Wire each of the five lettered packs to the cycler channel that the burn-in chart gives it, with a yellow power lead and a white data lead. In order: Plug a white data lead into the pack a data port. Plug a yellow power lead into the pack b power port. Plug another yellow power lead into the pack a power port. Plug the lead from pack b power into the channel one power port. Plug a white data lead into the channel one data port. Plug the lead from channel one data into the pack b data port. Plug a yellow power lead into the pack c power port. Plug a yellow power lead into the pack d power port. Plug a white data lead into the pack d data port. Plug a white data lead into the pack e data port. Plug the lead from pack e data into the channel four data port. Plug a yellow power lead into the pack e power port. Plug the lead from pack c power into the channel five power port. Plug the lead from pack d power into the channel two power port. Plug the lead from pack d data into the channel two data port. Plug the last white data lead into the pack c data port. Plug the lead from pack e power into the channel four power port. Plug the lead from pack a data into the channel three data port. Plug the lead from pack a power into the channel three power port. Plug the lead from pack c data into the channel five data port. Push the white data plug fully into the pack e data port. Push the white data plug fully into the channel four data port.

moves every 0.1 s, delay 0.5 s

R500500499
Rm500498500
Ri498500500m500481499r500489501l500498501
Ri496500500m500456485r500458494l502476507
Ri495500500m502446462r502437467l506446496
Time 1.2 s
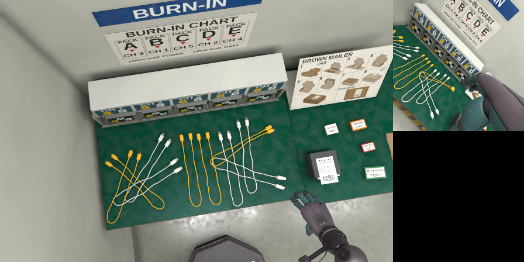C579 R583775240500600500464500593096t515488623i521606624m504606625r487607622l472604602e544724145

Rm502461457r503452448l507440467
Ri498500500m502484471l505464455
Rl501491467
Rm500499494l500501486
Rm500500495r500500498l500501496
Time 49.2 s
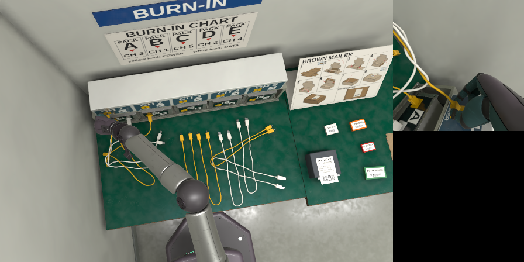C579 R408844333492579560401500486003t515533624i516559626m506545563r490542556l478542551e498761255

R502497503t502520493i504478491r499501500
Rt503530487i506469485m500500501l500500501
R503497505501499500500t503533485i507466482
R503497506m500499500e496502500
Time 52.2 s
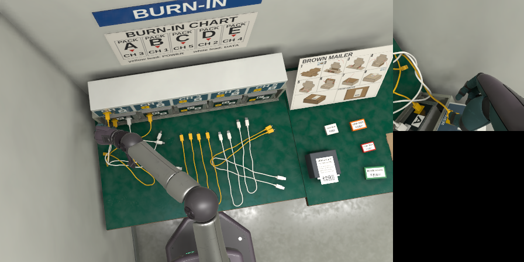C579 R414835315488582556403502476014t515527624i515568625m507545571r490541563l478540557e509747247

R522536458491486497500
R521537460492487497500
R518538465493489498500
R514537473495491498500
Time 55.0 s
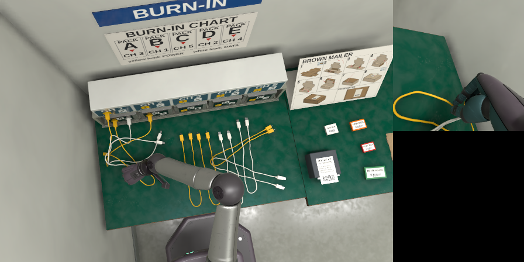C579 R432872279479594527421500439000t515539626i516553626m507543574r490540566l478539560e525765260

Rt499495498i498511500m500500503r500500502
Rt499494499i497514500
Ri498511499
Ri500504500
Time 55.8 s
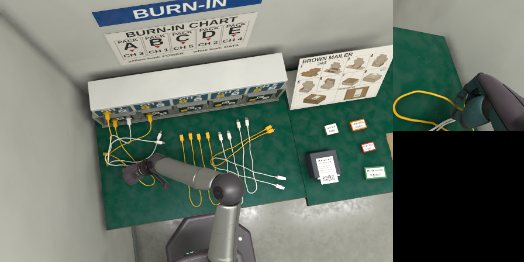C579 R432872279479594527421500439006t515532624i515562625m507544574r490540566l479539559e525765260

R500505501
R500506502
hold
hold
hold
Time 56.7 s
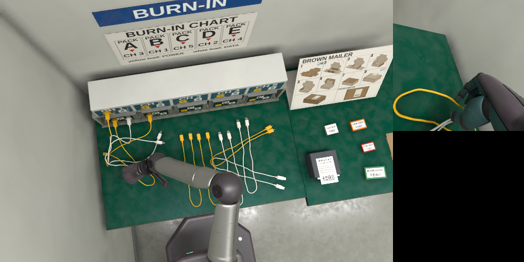C579 R432874280479594527421499439007t515531624i515562625m507544574r490540566l479539559e524767261

Rt500505500
Rt500505500i500495500
Rt500505500i500495500
Rt500505500i501495500
Rt500506499i501494498
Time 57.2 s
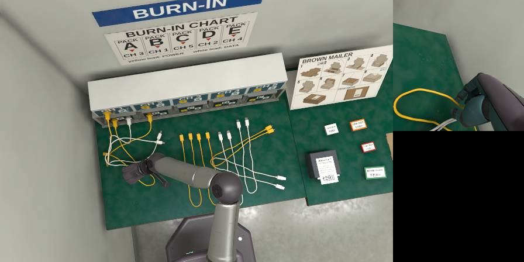C579 R432875280479594527421500439000t515537625i516557625m507544574r490540566l479539559e524767261

Rt500506499i501496499
Rt500510496i501490497m500500499r500500499
Rt501517493i503484494m500500497r500500497l500500497
Rt502520491i504480491l501500497
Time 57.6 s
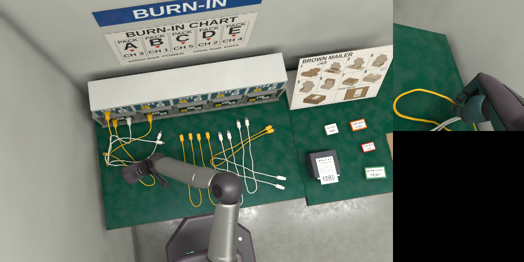C579 R432875280479594527421500439000t515540625i516553626m507544574r490540566l479539559e524767261

Rt501520492m500500497r500500497
Rm500500497r500500497l501501498
Ri504481492m500500497l500500498
Rt502518493i503482492r500500498l500500498
Rt501512495i502488495m499500500r500501500l501500500
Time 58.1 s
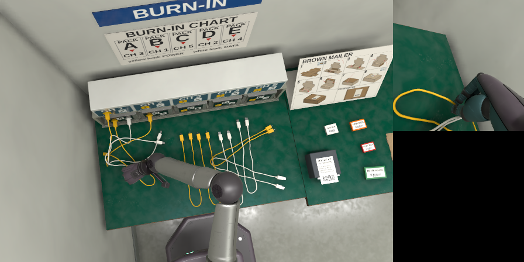C579 R432875280479594527421499439000t517542625i519551626m507544572r490540564l478539557e524767261

Rt501500499i500500499m500500504r500500502l500500502
Rt499492500i498508500m500500506
Rt500490500i499510500r500500502
Rt500491500i499509500r500500502l500500502
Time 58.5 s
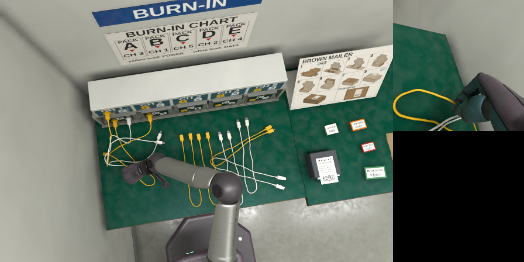C579 R432875280479594527421500439000t515542624i517552626m507544568r490540561l479540555e524767261

Rt500496500i499503500r500500502
Rt500499500r500500502l500500502
Rt500501500r500500502
R501498499
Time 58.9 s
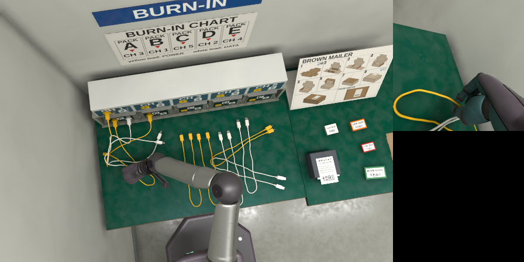C579 R432875280479594527421500439000t515536624i516558625m506544574r490540563l478540556e524767261

R501497499l501499501
R502494498
R502493498
R502494498
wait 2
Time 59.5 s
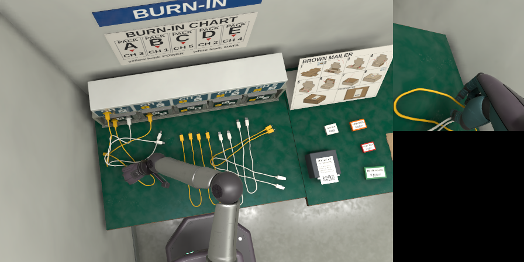C579 R432874280479594527421500439004t515533624i515561625m506544574r490540566l478540559e524767261

Rt500504500i500496500
hold
Rt500504500i500495500
Rt500504500i500495500
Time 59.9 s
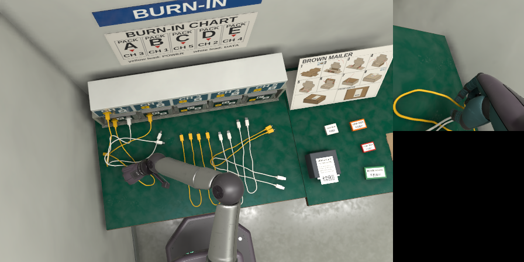C579 R432873280479594527421500439004t515533624i515561625m506544574r490540566l479539560e525765260

Ri501495500
Rt500504500i501495499
Rt500505500i501494499
Rt500506500
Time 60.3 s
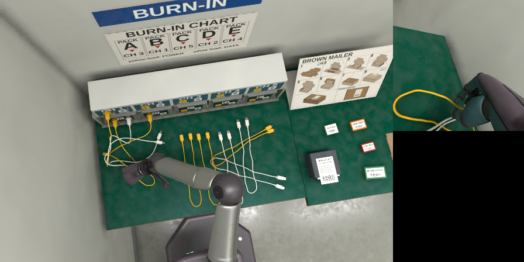C579 R432873280479594527421500439000t515537624i516557626m506544574r490540566l479539560e525765260

Rt500507499i501493498
Rt500508499
Rt500507497i501492497
Rt501513495i502484495m500500497r500500498l500501498
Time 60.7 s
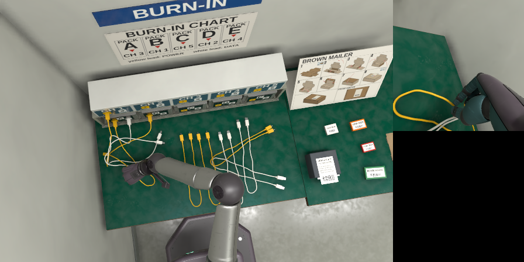C579 R432873280479594527421500439000t515539625i516554626m506544574r490540566l479539560e525765260

Rt502519492i504478491r500500497l501500497
Ri504478491m500500497r500500497l501500497
Rt502521492m500500497r500500497l501500497
Rm500500497r500500497
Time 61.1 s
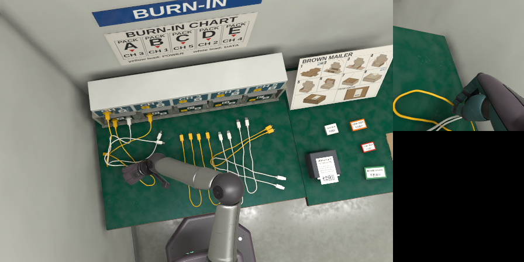C579 R432873280479594527421500439000t515541626i516556627m506544574r490540566l479539560e525765260

Rm500500497r500500497l500500498
Rm500500497r500500497l500500498
Rm500500497l500500498
Rm500500497r500501498l500501498
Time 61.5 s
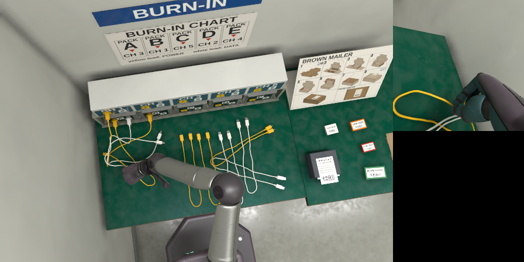C579 R432873280479594527421499439000t515540625i516554626m506544570r490540563l480539556e525765260

Rm500500497r500501498
Rm500501498l500501499
R502498498500499500500m500501498r499501499l500501499
R510494494
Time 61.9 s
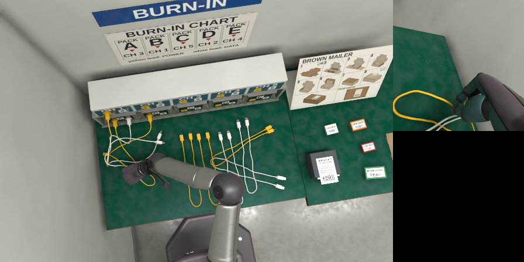C579 R432873280479594527421499439000t515540625i517554626m506544566r491539559l479539553e525765260

R519490490500498499500r500501499l500501499e512487492
R528486486499497499500r500502499e518482489
R532485483499496499500
R535487481498495498500
R536491480498495498500
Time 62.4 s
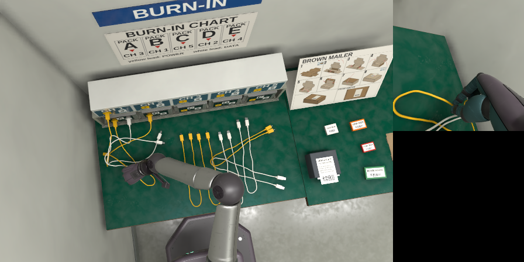C579 R432872280479594527421500439000t515540625i517554626m506545563r490541557l479541552e526765260

R536495480498494498500
R536498479498494498500
R535500479498494497500
R535502478497494497500
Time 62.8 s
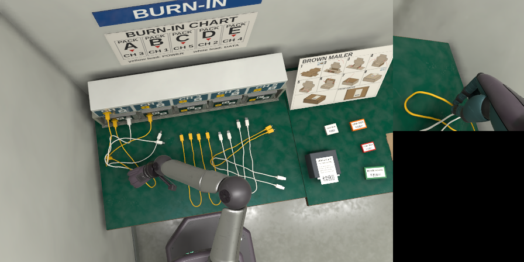C579 R442868275479594525423500436000t515540625i517554626m506545563r490543556l478542551e533758256

R534505478497494497500
R533509478498494498500
R531515478498493498500
R528520478498493498500
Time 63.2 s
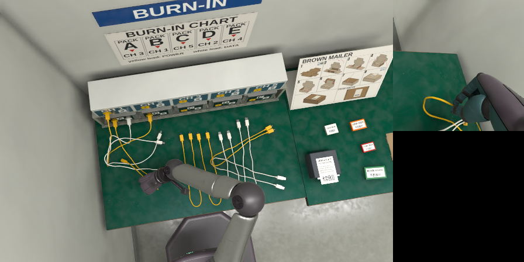C579 R455866267479595522428500431000t515540625i517554626m506545563r490543556l478542551e541754251

R525523478498494497500
R524525478498495497500
R522528480498495498500
R521529482498496498500
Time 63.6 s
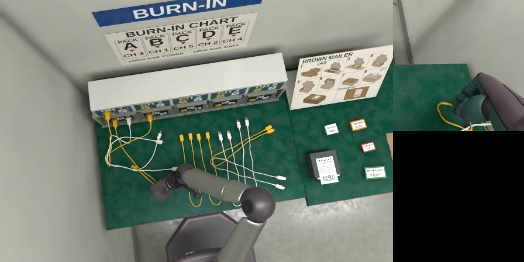C579 R466869260481597518433500425000t515540625i517554626m506545563r490543556l478542551e548754249

R517528486499496498500e500517510
R513525490499497499500e498515509
R507516494e497512507
Re499506503
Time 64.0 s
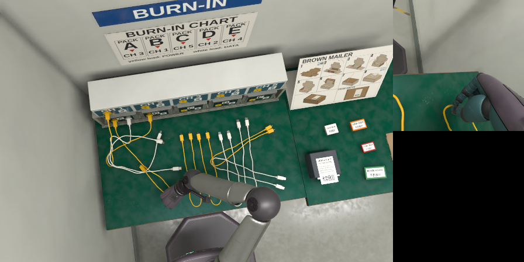C579 R476877252482597514439501421000t515540625i517554626m506545563r490543556l478542551e551758250

R502501498500500499500
hold
R501499498
hold
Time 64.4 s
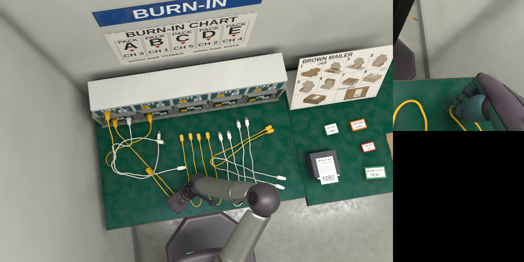C579 R481887248483598512443500418000t515540625i517554626m506545563r490543556l478542551e551764253

hold
hold
hold
R497500502
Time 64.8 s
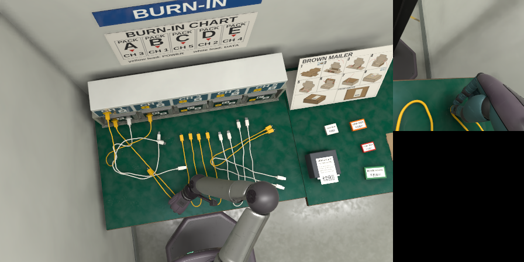C579 R482888247484598512443500418000t515540625i516554626m506545563r490543556l478542551e551764254

R494501505t502520492
R491502507t501513495i502487495m500500503r500499502l500499501
R491502507t500498498i500502499m500499506r500499504l501498506
R494502506t500488499i499512499m500499510r500499506l501498505
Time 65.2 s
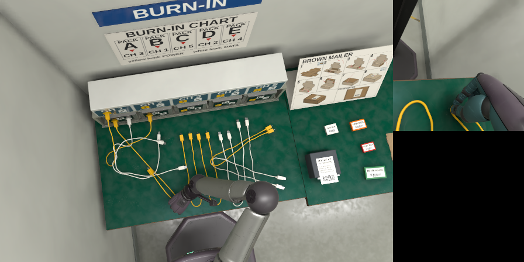C579 R482888247484598512443500418000t515540625i516554626m506545563r490543556l478542551e551764254

R497500503t500487499i499513499m500498506r500499504l500499503
R499494500t500488500i499512499m500499504l500500502
R500487500t500496500i499504500m500500502r500500502l500500502
R500478501r500500502
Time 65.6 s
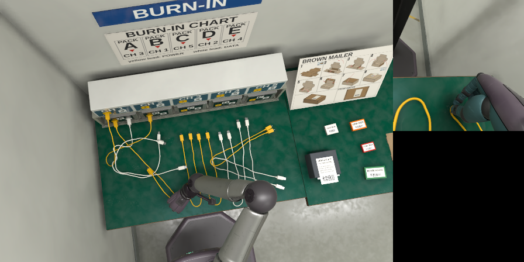C579 R479889249484598511443500418000t515539625i516554626m506545564r490542557l478541552e548766255

R499472503r500500502l500500502
R497469507r500500502
R496468511
R496471512r500499501l501500501
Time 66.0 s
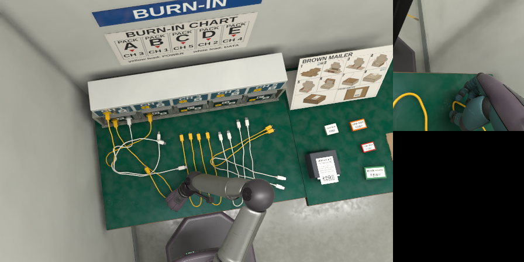C579 R478888250484598511443500418014t515526624i515567625m507543573r490541562l478539557e548765255

R496475511
R497484507
hold
hold
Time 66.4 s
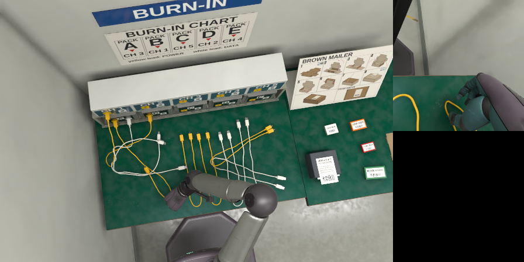C579 R478879252484598512443500418014t515527624i515567625m507543574r490541565l478539559e548757250

hold
hold
hold
hold
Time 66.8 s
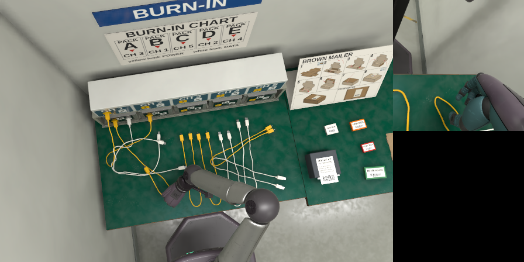C579 R476871256484598512443500418014t515527624i515567625m507543574r490540566l479539560e548753248

R500500498
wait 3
R497499506500506501500
R493499513499512501500
R489498520499521502500
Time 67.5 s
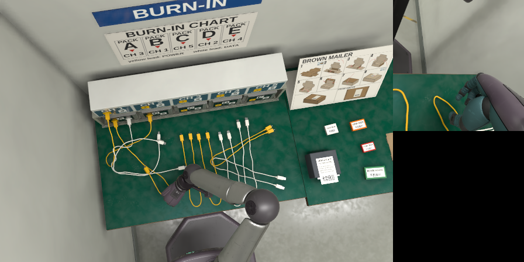C579 R476871256484598511443500418014t515527624i515567625m507543574r490540566l479539560e548753248

R487498523498527503500
R486497525498532503500
R486497525498535504500
R486497524499537504500
R487498523500538505500
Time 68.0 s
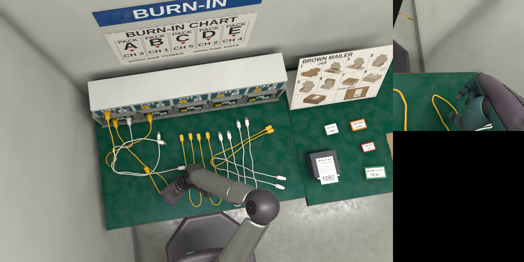C579 R474871259484598512436499423014t515527624i515567625m507543574r490540566l479539560e549754248

R488498522500539504500
R488498521501539504500
R489499521502538504500
R490499520502538505500e514526509
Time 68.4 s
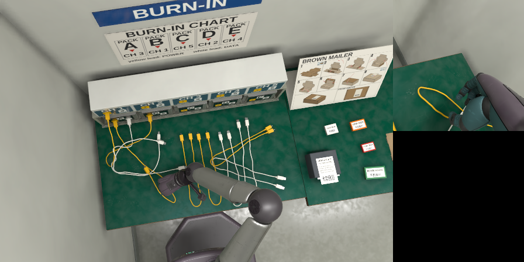C579 R469870268486598515411495454014t515527624i515567625m507543574r490540566l479539560e552756248

R491500520502538504500e512533513
R491501520503538504500e505536517
R491502519503538503500e495537520
R491502520504538503500e485536523
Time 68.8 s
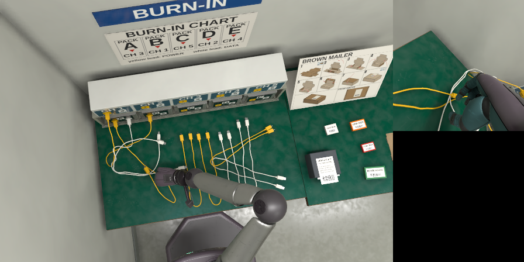C579 R465870276490597521400490500014t515527624i515567625m507543574r490540566l479539560e556759248

R492502521504539503500e475532524
R492503521504539502500e465531525
R492504522505539501500e458530525
R492505522505538501500
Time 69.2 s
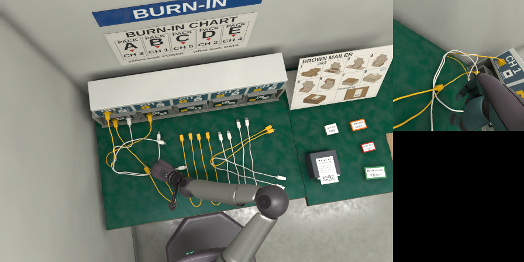C579 R462870284497596526412485544014t515527624i515567625m507543574r490540566l479539560e558770253

R493506523505538500500
R493507524505538500500
R493508527505538499500e445528512
R493508529505538499500e448532509
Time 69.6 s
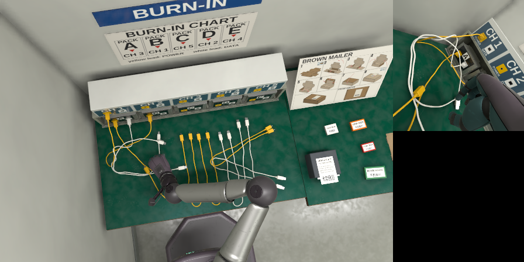C579 R459871292506596529442480579014t515527624i515567625m507543574r490540566l479539560e548782262

R494509530504536498500
R494509530504533498500
R495509528503525498500
R496507525502516499500
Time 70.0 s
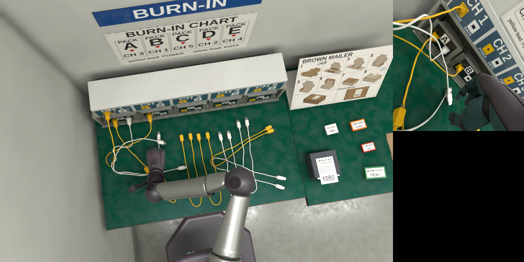C579 R457874301519594528484475596014t515527624i515567625m507543574r490540566l479539560e530790268

R498504516501508500500
hold
hold
hold
